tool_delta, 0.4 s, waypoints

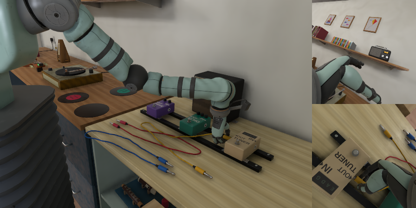R 258 435 719, 55 71 45, -56 71 -43, 12, tips 9 26 104, 17 50 106, 2 52 105. L -576 57 1097, 98 14 14, 7 41 -91, 81, tips 13 10 103, 18 -89 104, 3 -89 105. Camera 1234, 0 39 92, 100 0 0

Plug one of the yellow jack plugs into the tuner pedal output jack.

R488500501500496494509t503495500i500506500m501505500 L499499499500500500500
